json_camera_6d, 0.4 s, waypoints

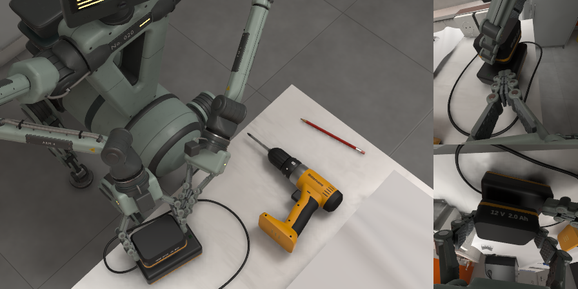R -120 199 1320, 26 79 55, 84 -47 27, 99. L -76 148 1378, -42 91 7, -87 -42 24, 0. Camera 1335, 1 -49 -87
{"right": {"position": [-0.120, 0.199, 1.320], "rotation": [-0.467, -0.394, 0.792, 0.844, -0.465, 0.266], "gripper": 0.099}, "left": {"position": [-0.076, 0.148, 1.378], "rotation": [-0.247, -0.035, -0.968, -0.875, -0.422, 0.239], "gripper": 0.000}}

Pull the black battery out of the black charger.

{"right": {"position": [-0.119, 0.194, 1.311], "rotation": [-0.467, -0.395, 0.791, 0.844, -0.466, 0.265], "gripper": 0.087}, "left": {"position": [-0.077, 0.153, 1.388], "rotation": [-0.255, -0.013, -0.967, -0.873, -0.428, 0.236], "gripper": 0.000}}
